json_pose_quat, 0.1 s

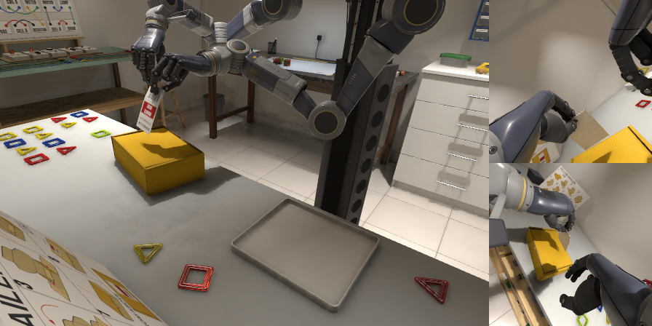R 489 -290 995, 4 3 -100, 74 67 5, 31, tips 15 24 125, 23 70 126, 6 70 126, -10 40 66, -22 39 60. L 546 -127 1004, 71 2 -71, -71 -3 -71, 0, tips 15 -44 123, 22 -53 125, 7 -52 125, -10 -43 56, -22 -42 51. Base. Camera 824 605 1209, -53 -71 -47, -81 59 3
{"right": {"position": [0.489, -0.290, 0.995], "rotation": [0.012, 0.406, 0.913, 0.022], "gripper": 0.031, "thumb": [0.015, 0.024, 0.125], "index": [0.023, 0.070, 0.126], "middle": [0.006, 0.070, 0.126], "ring": [-0.010, 0.040, 0.066], "little": [-0.022, 0.039, 0.060]}, "left": {"position": [0.546, -0.127, 1.004], "rotation": [0.273, -0.665, 0.641, -0.269], "gripper": 0.000, "thumb": [0.015, -0.044, 0.123], "index": [0.022, -0.053, 0.125], "middle": [0.007, -0.052, 0.125], "ring": [-0.010, -0.043, 0.056], "little": [-0.022, -0.042, 0.051]}, "base": [0.000, 0.000, 0.000]}

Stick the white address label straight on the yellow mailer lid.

{"right": {"position": [0.489, -0.292, 0.994], "rotation": [0.012, 0.406, 0.913, 0.023], "little": [-0.022, 0.039, 0.059]}, "left": {"position": [0.546, -0.129, 1.003], "rotation": [0.273, -0.664, 0.642, -0.268], "thumb": [0.018, -0.072, 0.108], "index": [0.019, -0.035, 0.116], "middle": [0.005, -0.037, 0.115], "ring": [-0.010, -0.042, 0.056], "little": [-0.021, -0.041, 0.051]}}
